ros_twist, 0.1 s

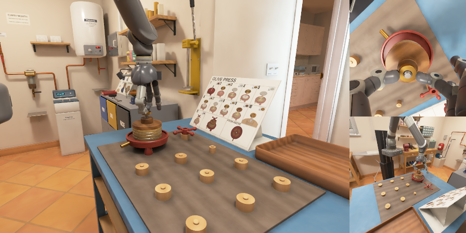R 579 -52 154, 2 1 -100, 88 47 2, 29, tips 0 -27 158, 30 94 176, 0 25 159, -30 98 175. Base. Camera 21 -589 324, 79 57 -24, 58 -81 -1

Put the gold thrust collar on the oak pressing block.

twist: {linear: {x: 0.000, y: -0.001, z: -0.037}, angular: {x: 0.00, y: 0.00, z: 0.00}}
gripper: {position: 0.014}
thumb: {thumb_x: 0.000, thumb_y: -0.020, thumb_z: 0.008}
index: {index_x: 0.000, index_y: 0.000, index_z: 0.000}
middle: {middle_x: 0.000, middle_y: 0.024, middle_z: 0.012}
ring: {ring_x: 0.000, ring_y: 0.000, ring_z: 0.000}
cmd_vel: {linear: {x: 0.000, y: 0.000}, angular: {z: 0.00}}
